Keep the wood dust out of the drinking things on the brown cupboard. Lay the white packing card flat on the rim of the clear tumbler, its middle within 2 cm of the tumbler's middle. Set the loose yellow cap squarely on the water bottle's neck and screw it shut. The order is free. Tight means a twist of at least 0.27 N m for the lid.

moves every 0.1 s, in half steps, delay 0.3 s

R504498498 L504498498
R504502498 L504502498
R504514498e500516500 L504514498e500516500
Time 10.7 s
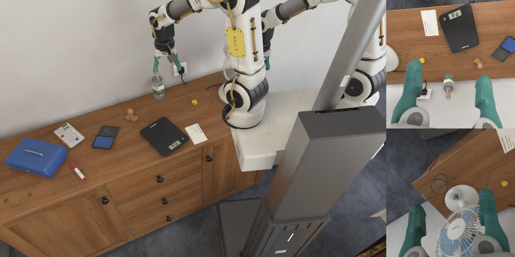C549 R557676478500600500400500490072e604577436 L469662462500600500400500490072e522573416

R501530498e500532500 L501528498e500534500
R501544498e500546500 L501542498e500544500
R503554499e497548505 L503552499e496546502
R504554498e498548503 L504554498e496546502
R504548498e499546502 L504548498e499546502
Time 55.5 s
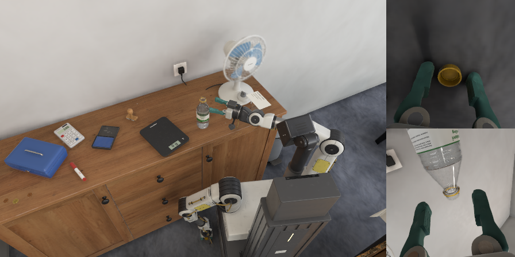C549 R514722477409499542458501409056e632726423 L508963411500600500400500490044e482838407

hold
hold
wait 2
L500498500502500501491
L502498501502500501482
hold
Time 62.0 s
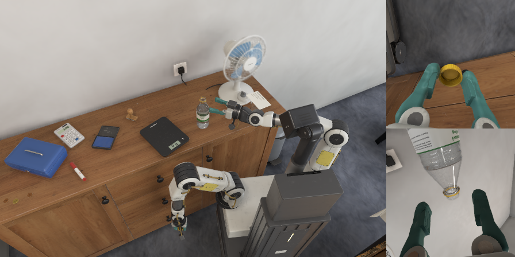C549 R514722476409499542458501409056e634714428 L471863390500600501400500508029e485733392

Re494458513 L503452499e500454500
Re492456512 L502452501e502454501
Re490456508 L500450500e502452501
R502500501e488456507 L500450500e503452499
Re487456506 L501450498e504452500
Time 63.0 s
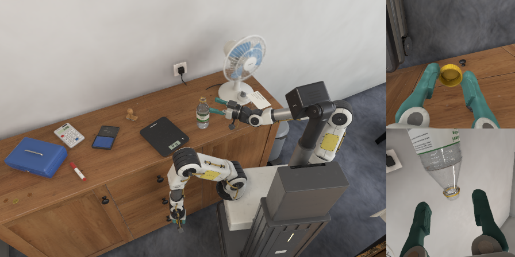C549 R514722477409499542458501409056e631694433 L471840390500600500400500508029e486712393

Re469452492 L500454500e500456500
R503498499e468452491 L502456501500500500497e497458501
Re471456500 L503460499500500500497e496460500
Re481462519 L503462499500500500497e494462498
Re488468537 L500464500500500500497e493464500
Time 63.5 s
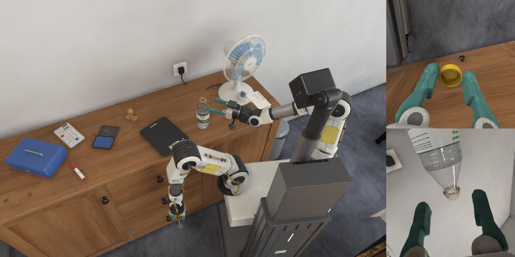C549 R514722477409499542458501409056e623680432 L471828390500600500400500507029e486698393

R502498501e492474542 L500466500500500500497e493468500
R502498501e493480536 L500470500e496470500
Re496486528 L502472501e500474500
Re497490524 L502476501500500500497e500478500
Re497490519 L502480501500500500497e500482500
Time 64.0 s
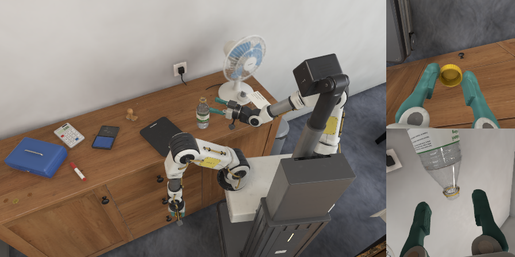C549 R514722477409499542458501409056e620672440 L471819390500600500400500507029e485689392

L501484498499500502497e500486500
L501486498499500502497e500488500
L500490500500500500497e500492500
L502494501500500500497
hold
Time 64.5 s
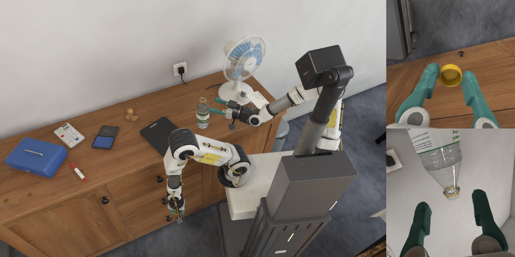C549 R514722477409499542458501409056e619670445 L471814390500600500400500507029e485685393

hold
hold
hold
L500494500
Re498498506 L500490500e501494498
Re497494512 L501486498e499490497
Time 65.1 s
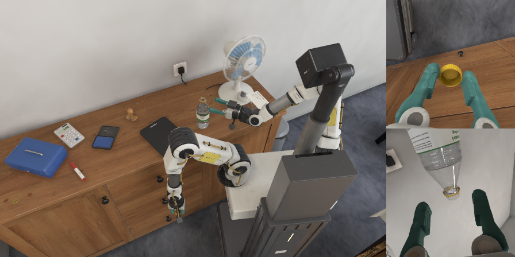C549 R514722477409499542458501409056e619670446 L471814390500600500400500508029e485685393

Re495494518 L501484498500500500497e498486499
Re494492520 L502480501500500500497e498482499
Re492492523 L502476501e500478500
R503500499e491490525 L502474501500500500497e500476500
Re490490527 L501470498e498472499
